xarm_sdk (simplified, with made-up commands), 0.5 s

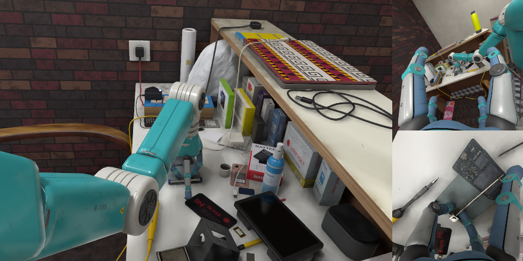R 503 -536 18, -1 -1 -100, 0 -100 1, 13, tips 0 -13 123, 96 0 109, 0 14 124, -93 0 111. L 339 61 366, 8 -99 -7, -95 -10 31, 126, tips 0 73 123, 73 0 123, 0 -73 123, -73 0 123. Camera -131 -443 528, 85 -16 -51, -14 -99 7
right.set_servo_cartesian([502.8, -536.5, 17.8, 179.4, 0.7, 0.0])
right.set_gripper_position(91)
right.move_thumb(0.0, -13.1, 123.1)
right.move_index(96.2, 0.0, 108.6)
right.move_middle(0.0, 13.8, 123.6)
right.move_ring(-93.4, 0.0, 111.0)
left.set_servo_cartesian([338.8, 60.8, 365.9, 102.7, -71.6, -7.4])
left.set_gripper_position(850)
left.move_thumb(0.0, 72.7, 123.1)
left.move_index(72.8, 0.0, 123.1)
left.move_middle(0.0, -72.8, 123.1)
left.move_ring(-72.8, 0.0, 123.1)

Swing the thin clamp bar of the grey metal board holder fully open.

right.set_servo_cartesian([502.9, -530.3, 17.1, 179.4, 0.7, 0.0])
right.set_gripper_position(63)
right.move_thumb(0.0, -13.9, 123.1)
right.move_index(97.0, 0.0, 108.2)
right.move_middle(0.0, 10.2, 122.3)
right.move_ring(-96.7, 0.0, 107.8)
left.set_servo_cartesian([338.8, 61.0, 365.8, 102.8, -71.6, -7.4])
